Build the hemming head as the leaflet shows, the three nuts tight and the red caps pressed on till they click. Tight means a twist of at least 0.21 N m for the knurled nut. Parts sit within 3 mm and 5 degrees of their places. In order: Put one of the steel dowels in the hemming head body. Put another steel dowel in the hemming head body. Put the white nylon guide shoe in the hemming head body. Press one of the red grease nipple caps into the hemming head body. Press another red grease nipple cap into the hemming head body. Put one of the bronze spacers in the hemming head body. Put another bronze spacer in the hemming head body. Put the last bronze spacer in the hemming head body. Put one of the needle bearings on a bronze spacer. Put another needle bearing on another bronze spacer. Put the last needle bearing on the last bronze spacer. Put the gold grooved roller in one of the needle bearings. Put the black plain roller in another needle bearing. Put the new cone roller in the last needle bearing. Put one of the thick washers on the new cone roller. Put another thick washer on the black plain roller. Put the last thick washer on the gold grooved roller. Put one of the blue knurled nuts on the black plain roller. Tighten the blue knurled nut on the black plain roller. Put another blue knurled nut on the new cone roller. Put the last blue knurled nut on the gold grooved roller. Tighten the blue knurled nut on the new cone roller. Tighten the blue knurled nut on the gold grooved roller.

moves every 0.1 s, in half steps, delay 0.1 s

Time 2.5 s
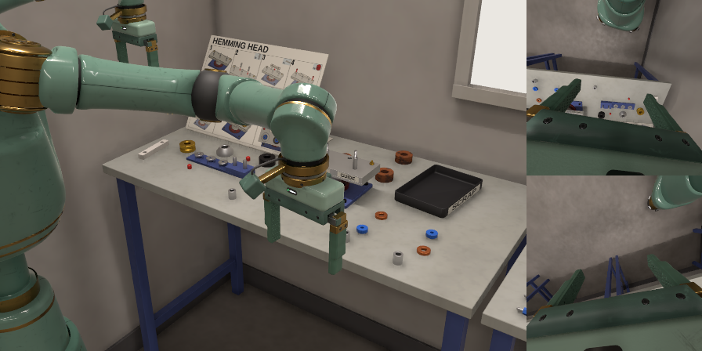C528 R512631429499600500429499570110e477589489 L426607580500600501429499570110e363557614

hold
R500498500
R503494500499504496500
R510488501496510490500
R516480504494518486500e494508511 L497498500
R523470506493522479500e492514514
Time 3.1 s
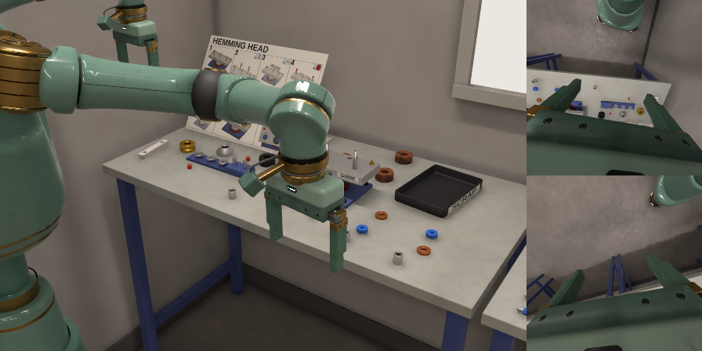C528 R514630429504600498433504574110e476589491 L426607580500600501429499570110e363557614

R530460507493526470500e489516520
R537446508490530465500e486518523
R542432511489530460500e486524520
R544422513486524463500e486532511
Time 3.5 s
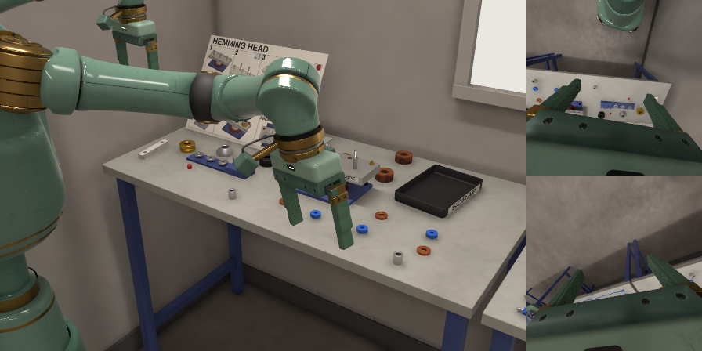C528 R521620431525596489453522585110e474593495 L426607580500600501429499570110e363557614

R544422515482514470500e487538499
R544426521477506475500e487542487
R544432532476502479500e487548479
R545440551473498482500e486550475
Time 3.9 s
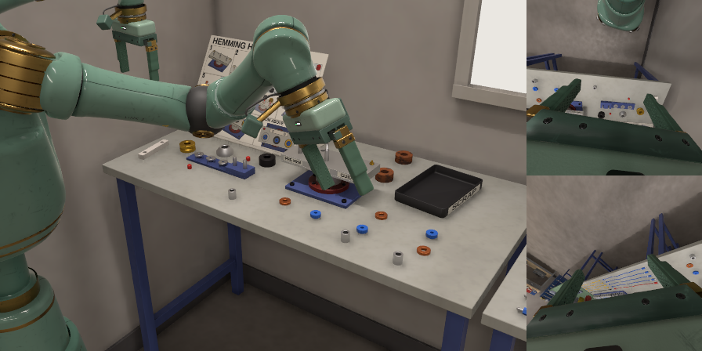C528 R530605434542587474468541585110e472599495 L426607580500600501429499570110e363557614

R545452573470490485500e483552472
R543468596470482487500e482552470
R538492617470474493500e479550470
R531518636469466500500e476546470
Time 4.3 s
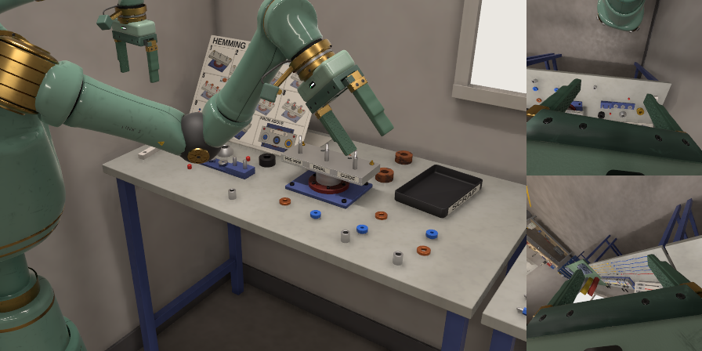C528 R540594453556573460468564570110e467613488 L426607580500600500429499570110e363557614

R522546651467460507500e476544470
R507574663465450516500e477540472
R495596667459438527500e480532477
R481608667455426534500e489520483
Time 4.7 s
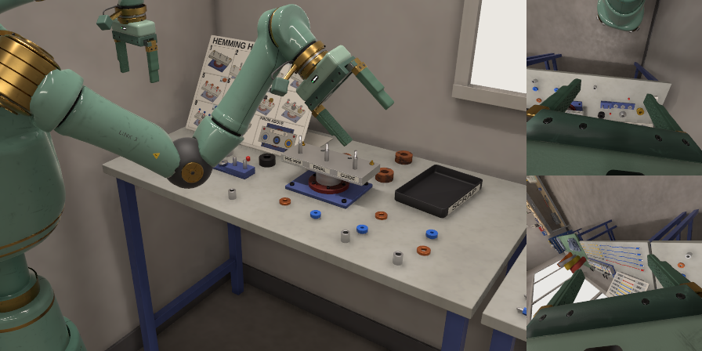C528 R543606487564566461445575537110e463621482 L426607580500600501429499570110e363557614

R468604660455420537500e497508486
R464566653465420530500e516486484
R464506647483420517500e537458480
R459458637496420510500e551436472
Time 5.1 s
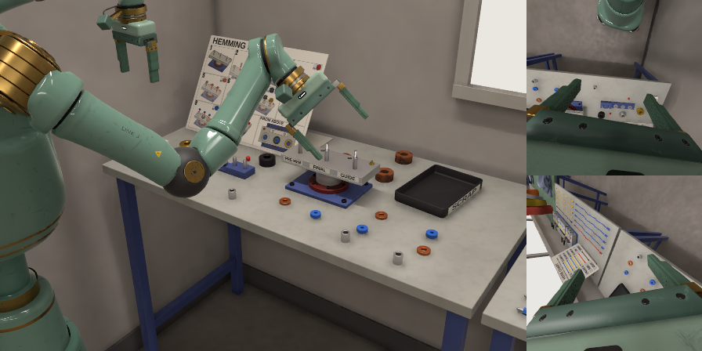C528 R536622521567571479426563477110e466618480 L426607580500600501429499570110e363557614

R445444618500424508500e556422466
R430460588496430513500e551420457
R418484554490438521500e544422453
R414504524485446527500e535424453
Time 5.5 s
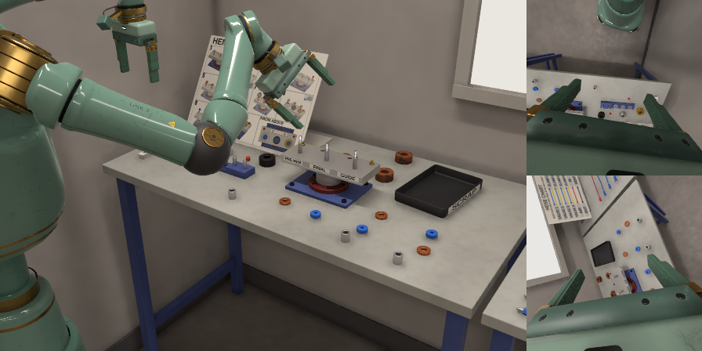C528 R524614543566575510442559443110e474606474 L426607580500600500429499570110e363557614

R415520497482456530500e527430450
R416530476480464534500e520434449
R419536459479470535500e513444450
R425534448479478535500e507452453
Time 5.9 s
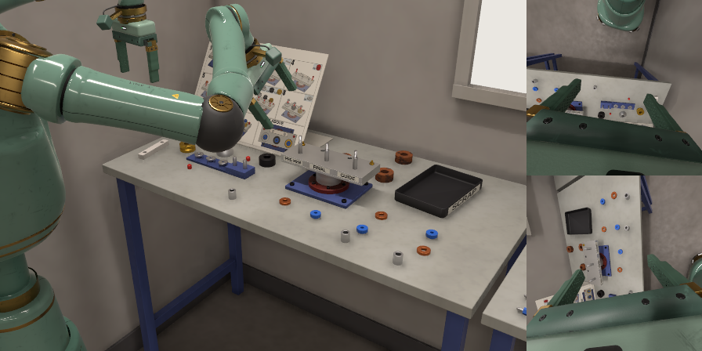C528 R505618544544588518456539419110e480591465 L426607580500600500429500570110e363557615

R431530442482484535500e504456456
R436526442483490534500e501464459
R442522445486494531500e498472465
R449516452487496527500e497478469
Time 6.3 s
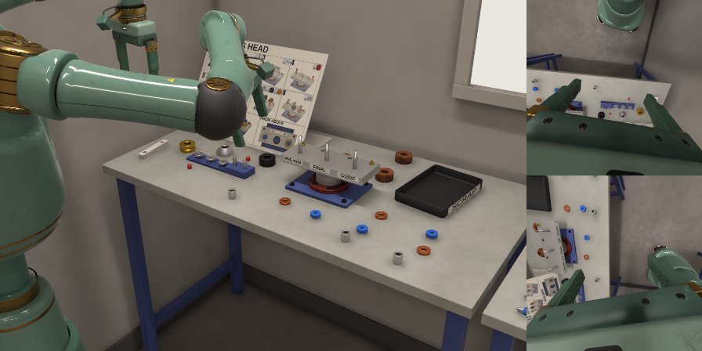C528 R489625531517598508461514409110e481581454 L426607580500600500429500570110e363557615

R459510459490496524500e497480477
R469506469493498518500e497486480
R479502479496500513500e499488487
R490500487e499494493
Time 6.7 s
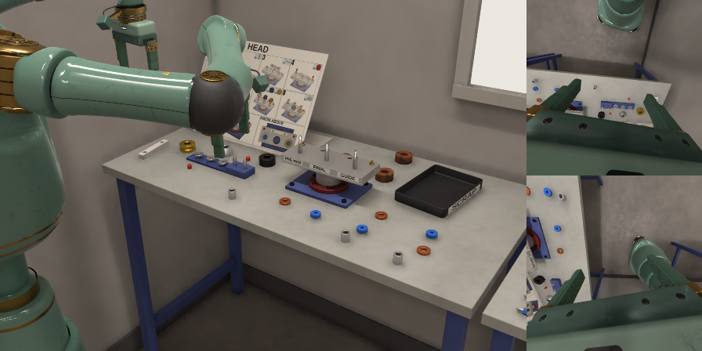C528 R480628523502600501462502408110e481577449 L426607580500600500429500570110e363557615

hold
R500500500499500501500
hold
R500498500
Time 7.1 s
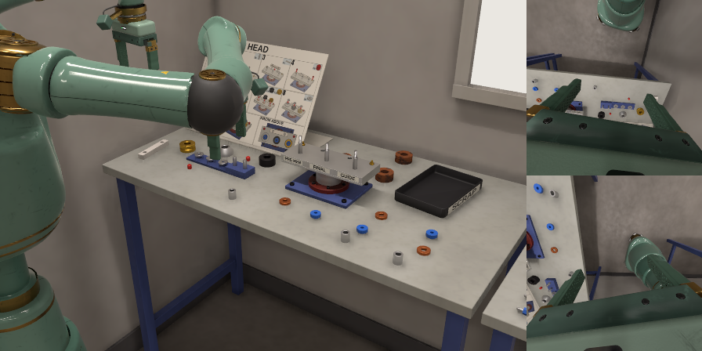C528 R480628522500600500462500408110e481577449 L426607580500600500429499570110e363557615

hold
B501499500
B503497501
R500500500 B505495501
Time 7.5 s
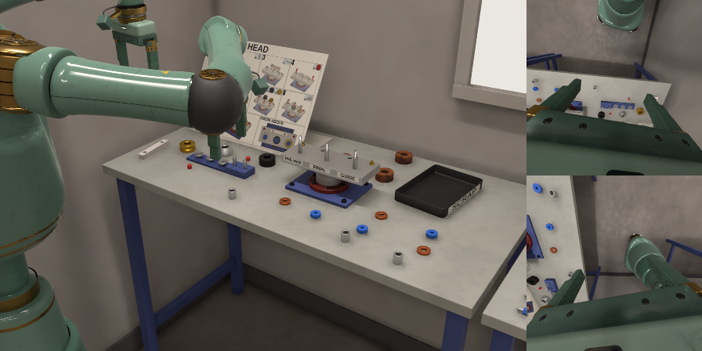C528 R480628522500600500462500408110e482577449 L426607580500600500429500570110e364557615

B507494501
L501500499 B509492502
B511491502
B513489502
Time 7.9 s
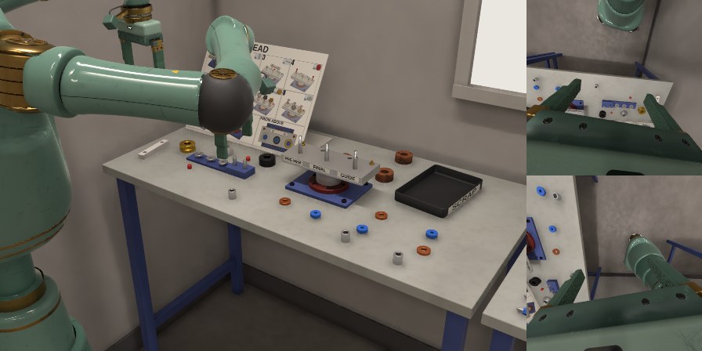C528 R484628523500600500462500407110e487577450 L430607580500600500428500570110e368557615

B514487503
B516486503
B518485503
B519483504
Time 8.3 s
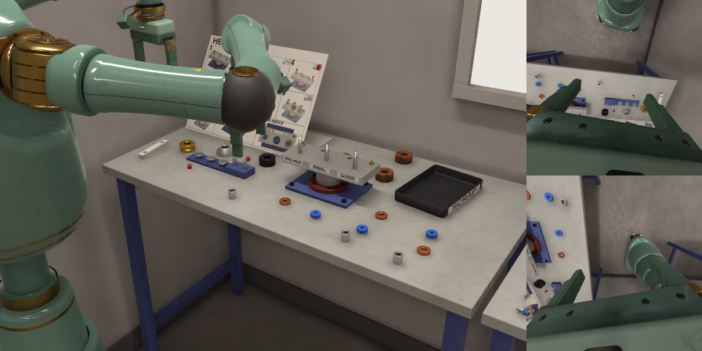C528 R493628524500600500463500407110e496577452 L438607581500600501428499569110e376557616

B521481504
B522480504
B523480504
B525479505
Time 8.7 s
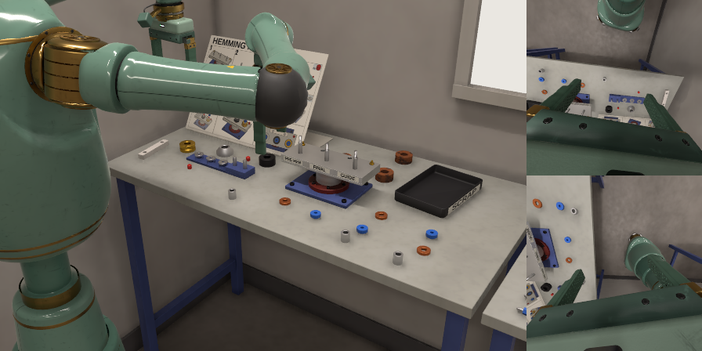C528 R505628527500600500464500407110e510577455 L450607583500600500427499568110e388557617

B526477505
B526476505
B527476505
B528476505
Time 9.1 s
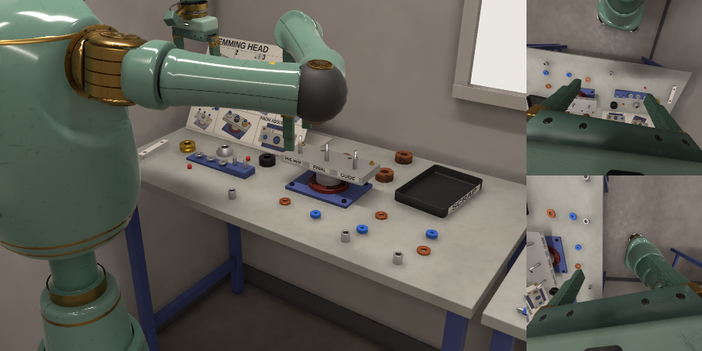C528 R520628530500600500466500406110e526577458 L464607586500600500426500567110e401557618

B529475505
B529474506
B529474506
B530474505
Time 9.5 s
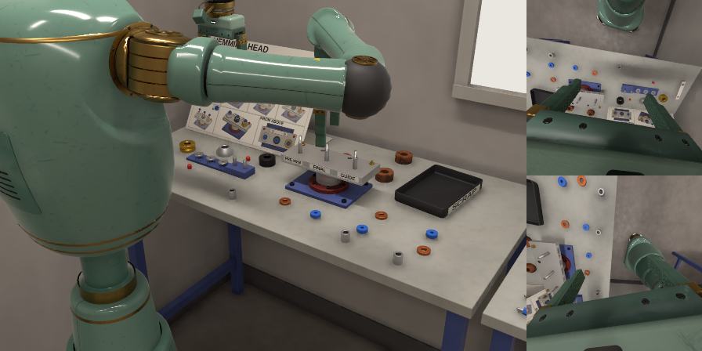C528 R536628534500600500467500406110e543577462 L479607589500600500425500566110e416557620

B530474505
B529475506
B529475506
B529475505
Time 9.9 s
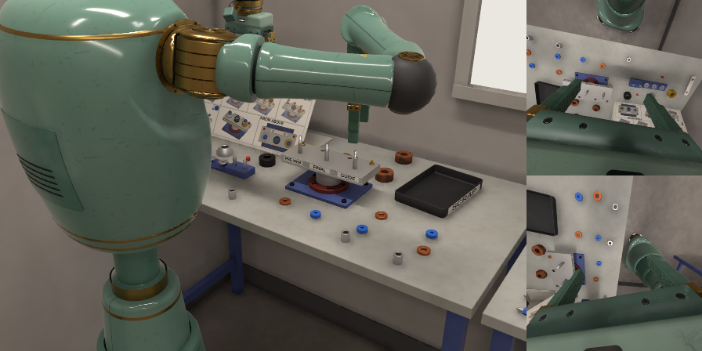C528 R551628538500600500469500405110e557577466 L493607592500600500424499565110e427557622

B528475505
B528475505
B527476505
B526477505
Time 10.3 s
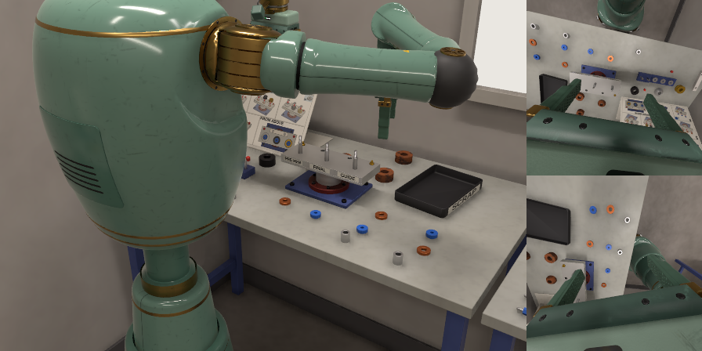C528 R568628543500600500470500405110e578577471 L510607595500600500423499564110e445557625

B525478505
B524479505
B523480504
B521481504
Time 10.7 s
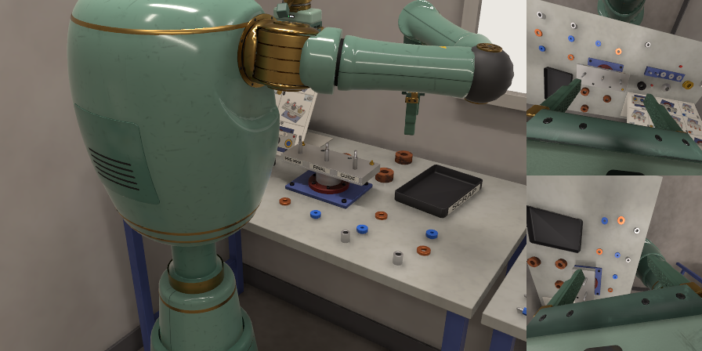C528 R582628547500600500472500404110e592577475 L522607599500600500422499562110e458557627

B520483504
B518484503
B517485503
B515486503
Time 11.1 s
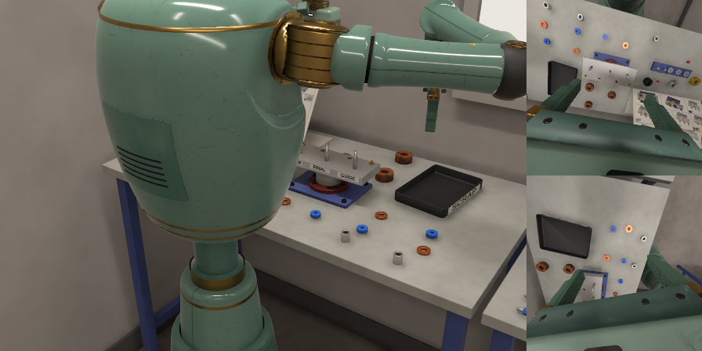C528 R593628550500600500473500404110e603577478 L533607601500600500421500562110e467557629

B513488503
B512490502
B510492502
B508493502
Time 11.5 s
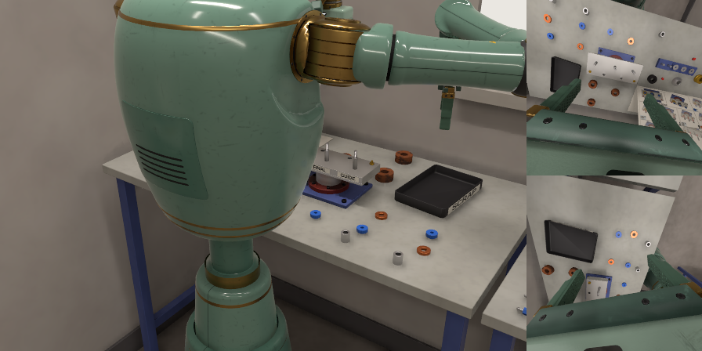C528 R600628552500600500473500404110e610577481 L540607603500600500421499561110e473557630

B506495501
B504496500
hold
hold
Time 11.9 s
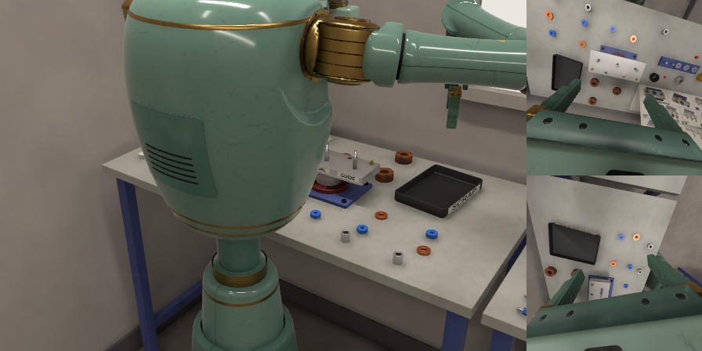C528 R603628553500600500474500404110e613577481 L542607604500600500421499561110e475557630

hold
hold
hold
R500504497500502500500 L497504500
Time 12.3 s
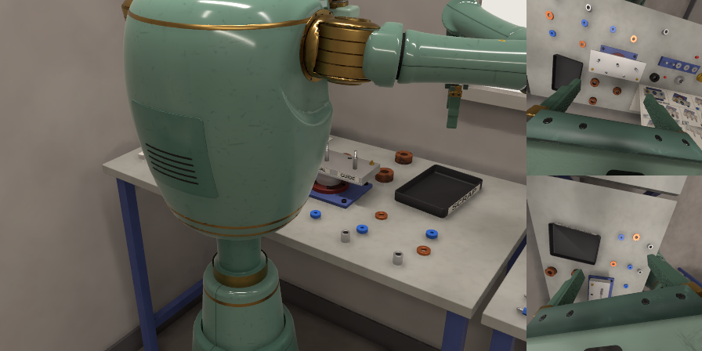C528 R603628553500600500474500404110e613577481 L542607604500600500421500561110e476557630

R493528490500510500500 L480522511500496500500
R487556482500522500500 L460542523500492500500
R483580475500532500500 L444562531500488500500
R480594469500536500460 L435572537500484500460
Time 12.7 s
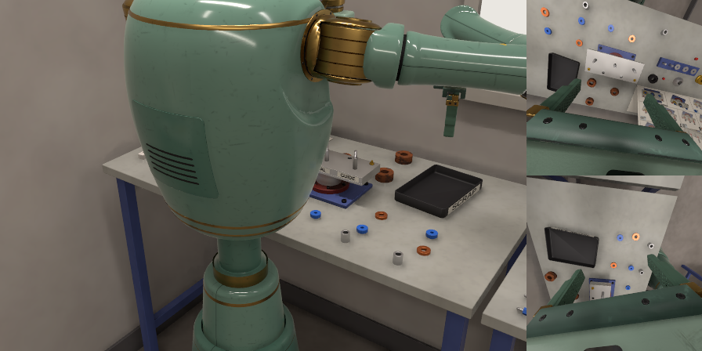C528 R601637551500600500463500407110e612581478 L537614607500600501418500558110e468562635

R479600468500538500460 L434576538500484500460
R479600468501538499460 L434576538500486500460e427556523
R480600466501538499468 L432576537500486500460
R479600465500538500500 L432576537500484500473
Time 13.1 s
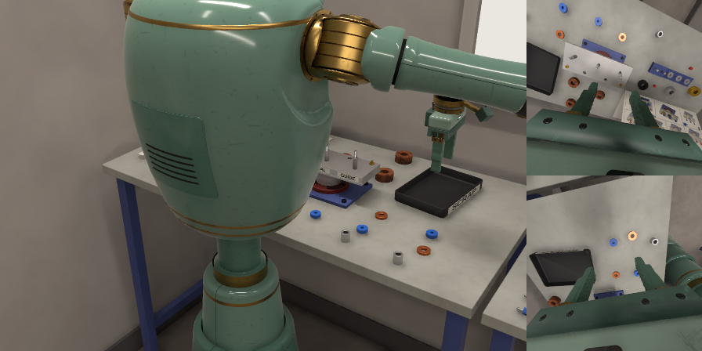C528 R597659544500600500438500422055e610589473 L522631615500600500412500548041e452574640

R480600466500538500500 L434578538500484500500
R479600468500538500500 L434578538500486500500
R479600468501538499500 L431576538501486501500
R480596469501536499500 L432576537501486501500
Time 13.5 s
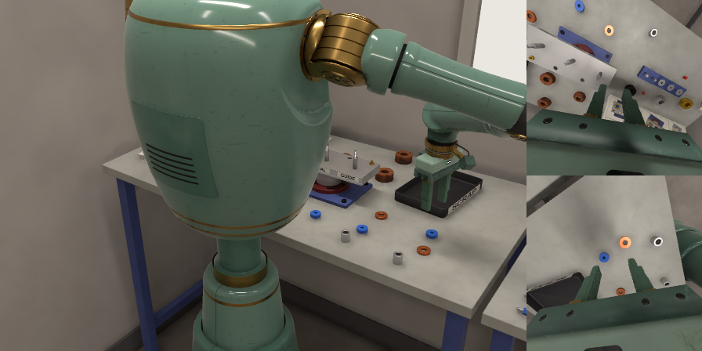C528 R593681537499600500418499443048e607597472 L507648623500600500407500537029e436583639

R486584475500530500500 L434576538500484500500
R490566482500520500500 L434576538500484500500
R493536490501510499500 L434576538500486500500
L432578540501486499500
